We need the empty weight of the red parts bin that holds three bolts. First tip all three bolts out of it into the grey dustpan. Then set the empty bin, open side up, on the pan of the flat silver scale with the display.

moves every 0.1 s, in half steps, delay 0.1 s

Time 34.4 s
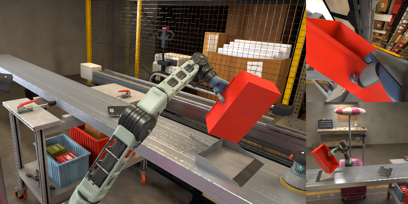C519 R583577492513549414593525528000t513529604i517539604m504539603r488539603l476540592e488592460

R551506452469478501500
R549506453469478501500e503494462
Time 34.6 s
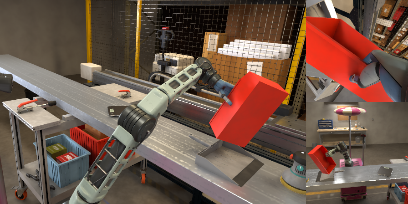C519 R590577487519538410590530532000t513529604i517538604m504539603r489539603l476540592e488591456

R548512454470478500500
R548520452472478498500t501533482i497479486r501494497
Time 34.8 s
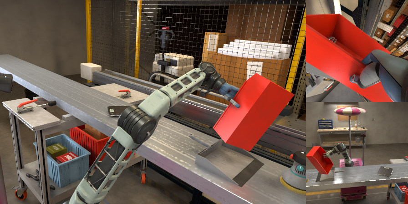C519 R596578482527528408587535535000t513529604i517538604m504539603r490540603l476540592e489591452

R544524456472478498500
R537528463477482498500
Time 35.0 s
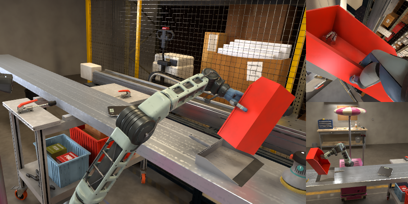C519 R602581476534517408584539538000t512528604i517536603m504539603r490540603l476540592e488589448

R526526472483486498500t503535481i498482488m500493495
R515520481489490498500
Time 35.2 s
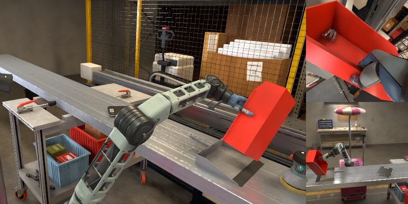C519 R606584473540510409581542540000t512528604i517536603m504539603r490540603l476540592e486588444

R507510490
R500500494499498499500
